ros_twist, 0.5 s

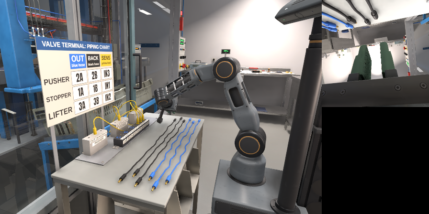R 477 -216 92, -4 -82 -57, 100 -4 0, 19. Base. Camera 139 861 408, 34 -90 -26, -93 -36 1

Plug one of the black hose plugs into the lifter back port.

twist: {linear: {x: -0.003, y: -0.013, z: -0.034}, angular: {x: -0.12, y: 0.00, z: 0.13}}
gripper: {position: 0.019}
cmd_vel: {linear: {x: 0.000, y: 0.000}, angular: {z: 0.000}}
